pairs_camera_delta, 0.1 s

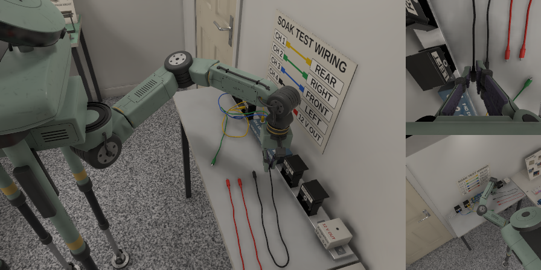R 218 94 920, 1 75 66, -100 -1 2, 10. Base. Camera 756, -1 -75 -66

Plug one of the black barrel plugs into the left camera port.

position x=-4 y=-17 z=-24 rotation rx=+0.1 ry=+9.9 rz=+8.8 grip=-10 | base forward=+0 left=+0 turn_left=+0.0
